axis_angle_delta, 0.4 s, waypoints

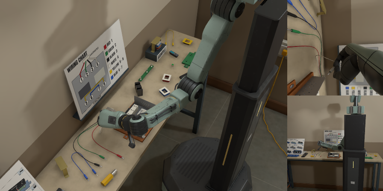R 364 489 114, 50 -55 -67, 82 56 15, 0, tips 15 49 128, 26 59 130, 8 54 76, -14 52 68. Base. Camera -427 1306 1472, 40 -56 -73, -81 -59 0

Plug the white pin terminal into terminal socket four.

position: -7.3 2.6 -4.5; rotation: 0.63 0.52 0.58 0.5; gripper: 0.1; thumb: 1.0 2.0 -1.2; index: 0.4 -1.8 -1.4; middle: 0.0 0.0 0.0; ring: 0.0 0.0 0.0
base: 0.0 0.0 0.0
